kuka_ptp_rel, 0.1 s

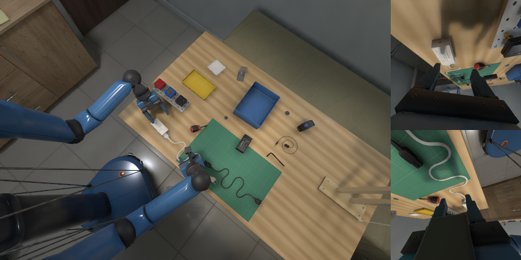R joints -9 15 87 33 -95 98, 525 -26 90, 1 55 -84, -99 -9 -7, 46. L joints 19 4 99 38 -101 -101, 486 214 90, 20 -57 -79, 98 6 21, 72. Torso joints 703. Base. Camera 464 -161 1014, 16 25 -96, 91 -42 4

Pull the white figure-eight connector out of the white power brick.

R: PTP_REL {A1 -1.91, A2 0.96, A3 -3.79, A4 2.84, A5 1.69, A6 -2.04}
L: PTP_REL {A1 1.10, A2 -1.46, A3 -0.38, A4 2.35, A5 0.93, A6 4.20}
